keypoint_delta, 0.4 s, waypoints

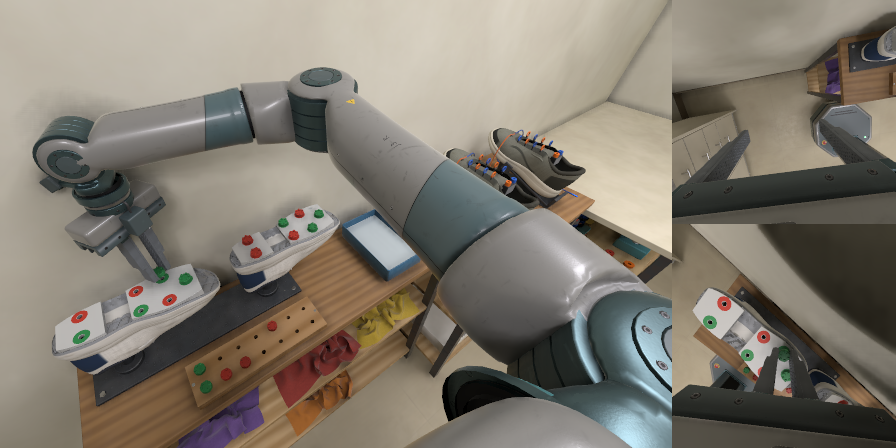R -345 464 356, 0 100 0, 36 0 93, 20. L -647 359 -65, 0 100 0, 83 0 55, 128. Base. Head -33 44. Camera 654, 0 69 72, 100 0 0

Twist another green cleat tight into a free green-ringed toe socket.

R500504499507499519493499482 L500500500 B500500500
